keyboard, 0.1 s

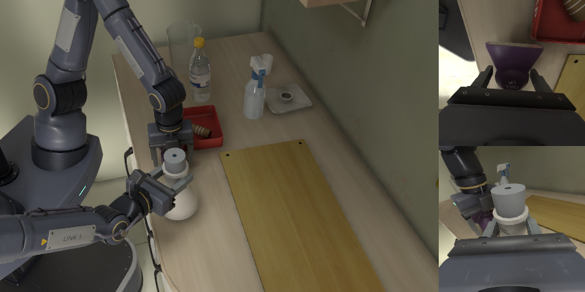R -86 798 698, 59 16 79, 80 0 -60, 53. L -111 873 810, 0 100 0, 99 0 17, 82. Base. Camera 918, 1 71 70, 100 -2 0

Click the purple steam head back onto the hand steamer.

R> x10 L> a1 x40
